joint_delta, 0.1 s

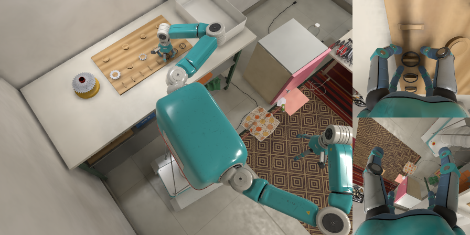R joints 113 84 -81 114 -60 98 145, 376 -304 282, 0 0 -100, 0 100 0, 126, tips 0 -73 123, 72 0 123, 0 72 123, -72 0 123. L joints 92 34 121 123 94 76 5, 150 591 30, 0 -1 -100, -81 59 0, 53, tips 0 33 123, 33 0 123, 0 -33 123, -33 0 123. Torso joints 386. Base. Camera -237 -268 1332, 17 33 -93, 87 -49 -1

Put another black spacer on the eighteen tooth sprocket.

Rr500500500 L497498504500503497501499t500500500i500500500m500500500r499500500 B500500500
